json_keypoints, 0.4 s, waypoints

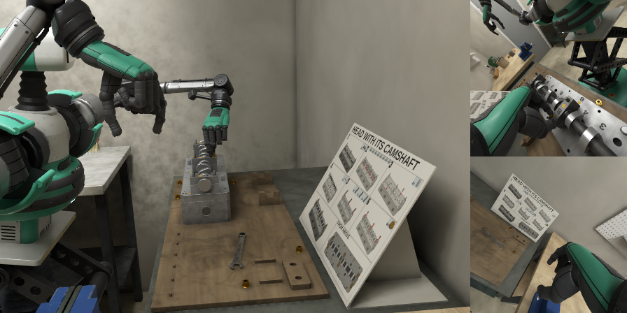R 347 -347 1215, 0 0 -100, 100 1 0, 30, tips 15 16 125, 15 78 126, 6 44 74, -10 40 66, -22 39 59. L 460 279 1009, -2 -5 -100, 30 95 -5, 0, tips 19 -36 124, 16 -57 125, 6 -45 62, -10 -42 56, -22 -42 51. Base. Camera 466 -1037 1341, 5 97 -26, 100 -6 -5
{"right": {"points": [347.1, -346.1, 1335.5, 322.1, -346.7, 1215.4, 372.4, -346.4, 1215.5], "thumb": [14.7, 15.5, 124.6], "index": [15.0, 77.8, 125.7], "middle": [6.2, 43.7, 73.9], "ring": [-9.8, 40.2, 65.8], "little": [-21.5, 39.2, 59.5]}, "left": {"points": [462.5, 285.0, 1129.2, 463.5, 288.5, 1008.8, 457.3, 269.2, 1009.9], "thumb": [19.2, -35.6, 123.8], "index": [16.5, -56.9, 125.1], "middle": [6.2, -44.9, 62.4], "ring": [-9.8, -42.4, 56.0], "little": [-22.0, -41.8, 51.0]}, "base": [0.0, 0.0, 0.000]}

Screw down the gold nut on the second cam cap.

{"right": {"points": [347.6, -345.9, 1335.5, 322.9, -346.5, 1215.4, 373.2, -346.3, 1215.6], "thumb": [14.7, 15.6, 124.6], "middle": [6.1, 44.0, 74.1], "ring": [-9.8, 40.2, 66.0], "little": [-21.4, 39.3, 59.5]}, "left": {"points": [464.9, 283.8, 1129.4, 466.1, 287.6, 1009.0, 458.4, 269.1, 1010.1], "thumb": [13.7, -44.8, 121.2], "index": [17.5, -47.6, 122.1], "middle": [6.2, -45.0, 62.3], "ring": [-10.2, -41.9, 56.4], "little": [-21.5, -41.4, 51.4]}, "base": [-0.1, 0.0, 0.000]}
